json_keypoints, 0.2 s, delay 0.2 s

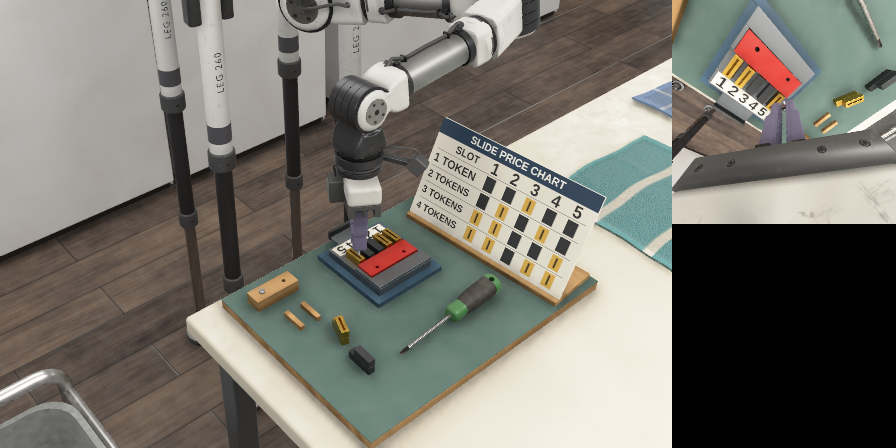R 667 -179 92, 8 -4 -100, 91 -40 9, 8. Camera 1483 -721 915, -66 41 -63, 52 85 0
{"arm": {"points": [657.2, -174.2, 211.9, 654.8, -173.2, 91.1, 679.9, -184.3, 93.7]}}

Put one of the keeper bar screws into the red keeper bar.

{"arm": {"points": [684.4, -109.6, 204.5, 674.5, -108.5, 84.5, 694.5, -109.3, 84.5]}}
